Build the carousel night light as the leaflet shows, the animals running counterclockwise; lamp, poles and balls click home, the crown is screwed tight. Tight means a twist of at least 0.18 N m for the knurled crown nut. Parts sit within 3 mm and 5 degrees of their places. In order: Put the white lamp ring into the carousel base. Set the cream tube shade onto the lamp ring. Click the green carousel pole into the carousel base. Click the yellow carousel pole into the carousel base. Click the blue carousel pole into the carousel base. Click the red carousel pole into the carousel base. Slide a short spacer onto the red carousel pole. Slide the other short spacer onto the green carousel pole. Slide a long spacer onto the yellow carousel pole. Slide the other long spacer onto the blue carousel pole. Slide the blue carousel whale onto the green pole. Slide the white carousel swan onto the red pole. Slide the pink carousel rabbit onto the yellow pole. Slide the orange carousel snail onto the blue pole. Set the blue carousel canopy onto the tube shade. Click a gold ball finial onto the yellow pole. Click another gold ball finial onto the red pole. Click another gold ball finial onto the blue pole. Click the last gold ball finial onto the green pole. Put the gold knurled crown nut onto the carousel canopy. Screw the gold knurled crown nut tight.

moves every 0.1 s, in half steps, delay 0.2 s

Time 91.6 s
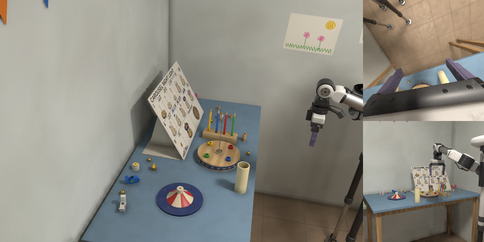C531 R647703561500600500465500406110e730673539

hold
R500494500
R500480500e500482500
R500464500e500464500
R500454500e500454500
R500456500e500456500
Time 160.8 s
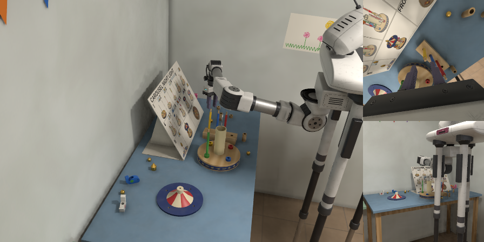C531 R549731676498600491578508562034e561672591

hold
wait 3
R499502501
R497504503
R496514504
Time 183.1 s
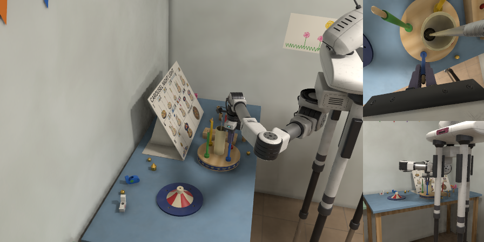C531 R568740606499600500547500588016e586684517

hold
R500498500
R500494500
R500484500
R500472500
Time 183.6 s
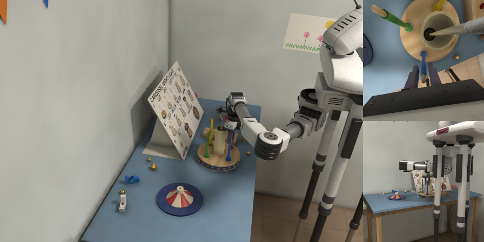C531 R568740606499600500547500588024e587684517

R500456500
R501442501
R501434504e497470508
R502434511500500500510e491474514
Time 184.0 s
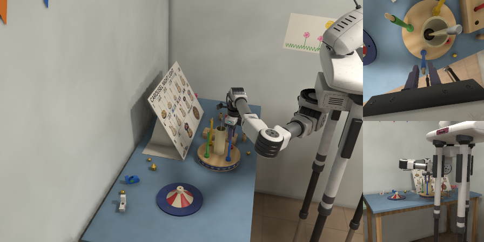C531 R568732606498600500547500588024e587681517

R503450527
R502470544497498500500
R502490568494496500500
R502504587496494501500
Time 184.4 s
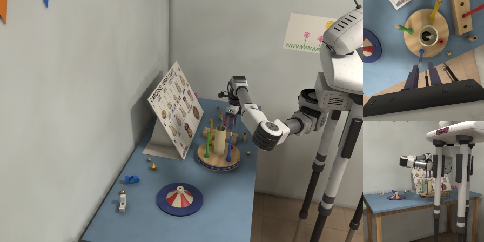C531 R569720610498600500547501588032e585674520

R503516599496494501500
R504522604496494501500
R503522602497494500500
R505522598497494500500e459504607
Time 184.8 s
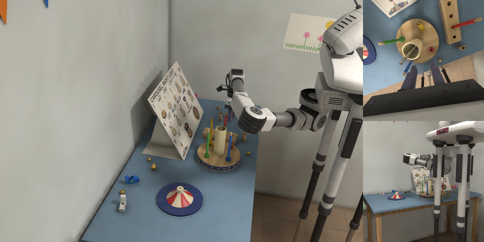C531 R569722629498600496543505590034e573668538

R505522601497494503500
R504522604497496503500
R505522598496496501500
R504520588497494500500
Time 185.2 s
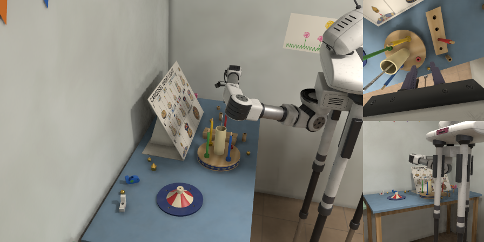C531 R570726650497600493539508592034e564668562

R501514567499496501500
R500510545
R501506526501498501500
R501502513
